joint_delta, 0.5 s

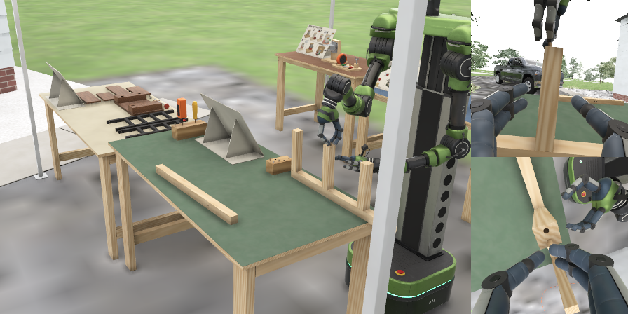R joints -29 49 75 -14 -97 -143, 653 96 1062, -14 15 -98, -97 18 17, 9, tips 0 -15 146, 12 8 141, -12 14 146. L joints -16 -13 96 130 -30 -49, 570 77 947, 96 3 26, 3 -100 1, 59, tips 0 39 145, 12 -38 147, -12 -38 147. Torso joints 600. Base. Camera 2021 1618 1815, -47 -79 -38, -86 51 0

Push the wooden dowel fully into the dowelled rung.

R502487496503514503509t500500500i500518512m500500500 L501502500495501506501t500500500i500500500m500500500 T499 B500500500
